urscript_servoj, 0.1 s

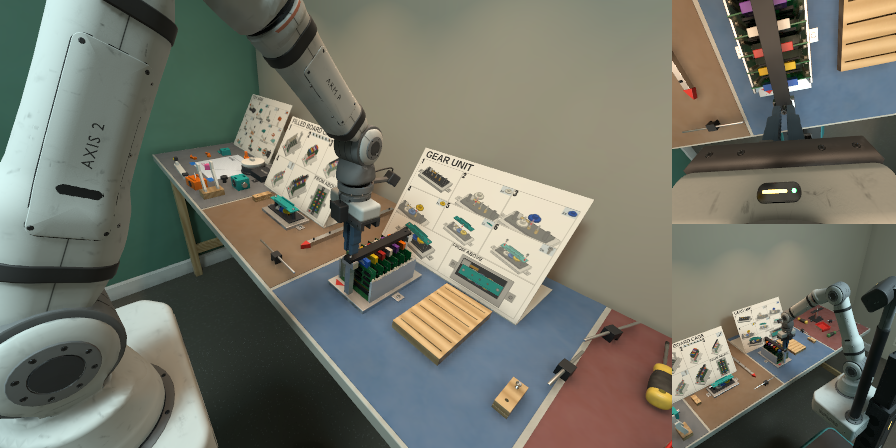R joints -10 22 114 0 43 -168, 521 81 143, 0 0 -100, -5 -100 0, 8. Torso joints 484. Base. Camera 171 -338 517, 51 70 -51, 82 -58 3
servoj([-0.1717, 0.3859, 1.9961, 0.0042, 0.7578, -2.9247])
rq_move(237)
set_torso([0.484])
set_base([0.000, 0.000, 0.0000])

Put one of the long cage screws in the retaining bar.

servoj([-0.1719, 0.3969, 2.0005, 0.0041, 0.7415, -2.9244])
rq_move(255)
